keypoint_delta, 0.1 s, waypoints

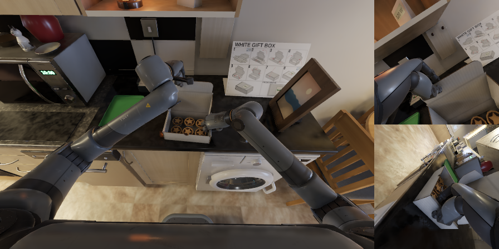R 112 543 389, -1 94 33, -99 -5 11, 3, tips 16 39 122, 25 59 124, 6 59 123, -14 43 56. L -24 340 480, 18 93 33, -10 35 -93, 0, tips 17 -39 123, 24 -52 125, 6 -52 123, -13 -42 57. Base. Head 1 52. Camera 589, 0 79 61, 100 0 0

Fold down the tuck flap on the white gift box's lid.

R501513502498501496506502495t505527487i499486495m500488494r500500500 L495525453507467569507456562t504472487i499517492m500512493r500501500 B500500500 E502498
